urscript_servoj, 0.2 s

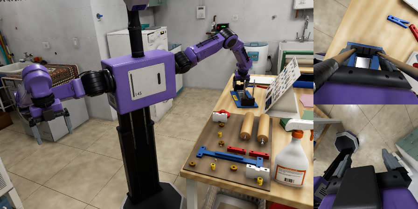R joints 115 118 96 132 -5 -164 91, 259 -460 270, 0 0 -100, 0 -100 0, 94. L joints 144 59 -78 75 18 -35 -118, 13 819 60, -32 25 -91, 62 78 0, 80. Torso joints 803. Base. Camera 1032 -463 661, -80 44 -42, 52 85 -9
servoj([2.0001, 2.0541, 1.6718, 2.3087, -0.0913, -2.8562, 1.5825]) # right
rq_move(0) # right
servoj([2.5046, 1.0259, -1.3595, 1.3171, 0.3227, -0.6091, -2.0521]) # left
rq_move(39) # left
set_torso([0.803])
set_base([0.000, 0.000, 0.0000])

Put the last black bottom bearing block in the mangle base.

servoj([2.4946, 1.0362, -1.3468, 1.3132, 0.3160, -0.6002, -2.0478]) # left
rq_move(12) # left
set_base([0.000, 0.000, 0.0001])
